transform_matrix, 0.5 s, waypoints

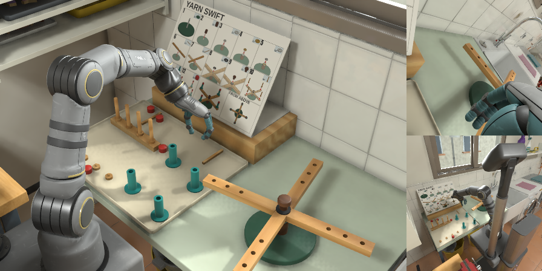R 497 48 173, 0 -1 -100, 33 -94 1, 26, tips 13 20 104, 18 58 105, 3 59 105. Base. Camera -265 -717 991, 57 56 -61, 70 -72 0
matrix: 0.944 0.331 -0.001 0.497 0.331 -0.944 -0.007 0.048 -0.003 0.006 -1.000 0.173; gripper: 0.026; thumb: 0.013 0.020 0.104; index: 0.018 0.058 0.105; middle: 0.003 0.059 0.105
base: 0.000 0.000 0.000

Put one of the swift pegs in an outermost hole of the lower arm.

matrix: 0.647 0.762 0.005 0.503 0.762 -0.647 0.001 0.254 0.004 0.003 -1.000 0.133; thumb: 0.012 0.020 0.105; index: 0.017 0.058 0.105; middle: 0.003 0.059 0.106
